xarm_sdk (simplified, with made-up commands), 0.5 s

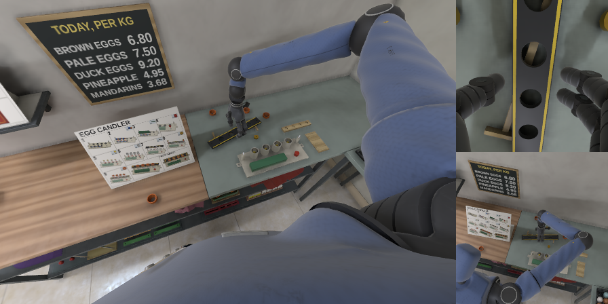R 750 -225 43, -1 0 -100, -94 -34 1, 69, tips 0 -46 177, 15 45 178, -15 45 178. Base. Head -14 56. Camera 126 -24 789, 54 -13 -83, -25 -97 0
arm.set_servo_cartesian([750.4, -225.4, 43.5, 179.6, 0.0, -70.3])
arm.set_gripper_position(383)
arm.move_thumb(0.0, -46.4, 176.6)
arm.move_index(15.2, 44.9, 178.2)
arm.move_middle(-15.2, 44.5, 178.2)
base.move(0.0, 0.0, 0.0)
head.move(-14.2, 56.1)

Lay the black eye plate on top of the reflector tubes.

arm.set_servo_cartesian([750.9, -226.4, 27.0, 179.7, 0.0, -70.3])
arm.set_gripper_position(310)
arm.move_thumb(0.0, -38.8, 176.7)
arm.move_index(15.2, 37.6, 178.3)
arm.move_middle(-15.2, 37.2, 178.3)
